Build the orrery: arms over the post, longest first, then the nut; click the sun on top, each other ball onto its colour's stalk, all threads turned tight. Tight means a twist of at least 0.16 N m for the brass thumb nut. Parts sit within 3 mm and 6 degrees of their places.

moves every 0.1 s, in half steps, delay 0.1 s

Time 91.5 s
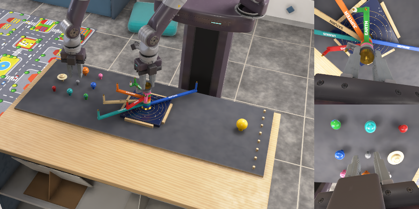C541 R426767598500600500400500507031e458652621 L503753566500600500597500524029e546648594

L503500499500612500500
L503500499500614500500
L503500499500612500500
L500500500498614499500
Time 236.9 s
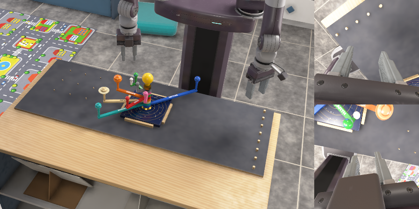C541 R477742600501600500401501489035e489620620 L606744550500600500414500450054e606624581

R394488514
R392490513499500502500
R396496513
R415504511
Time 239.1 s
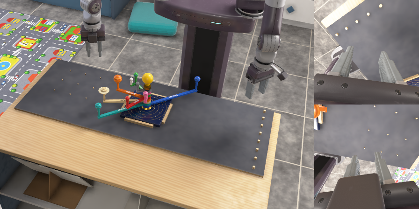C541 R447742603500600500401500489035e473625626 L606744550500600500414500450054e606624581

hold
hold
hold
hold
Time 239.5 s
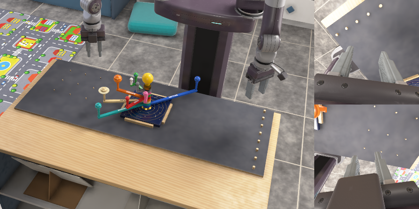C541 R447742603500600500401500489035e473625626 L606744550500600500414500450054e606624581

done
